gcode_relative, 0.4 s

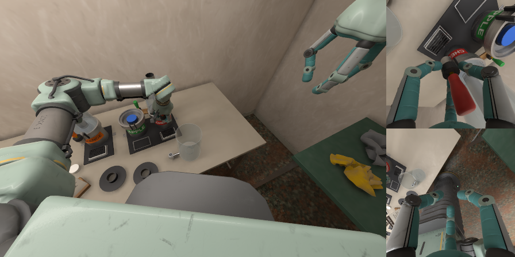R 383 -253 1352, 0 0 -100, -82 -58 0, 32, tips 0 -24 147, 21 12 146, -21 12 146. L 544 213 1005, 23 23 -95, -27 95 16, 35, tips 0 26 147, 23 -14 147, -20 -11 147. Base. Camera 100 6 1526, 58 6 -81, 10 -100 0

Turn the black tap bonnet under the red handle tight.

T1 G91 G1 X-0.2 Y0.3 Z0.1 A0.0 B0.0 C0.0 S31.9
T2 G91 G1 X-0.4 Y1.4 Z-0.3 A0.0 B0.1 C-39.2 S15.4
T2 M100 (thumb) 0.0 -11.3 -4.6
T2 M100 (index) -14.0 7.6 -7.0
T2 M100 (middle) 13.8 7.9 -6.8
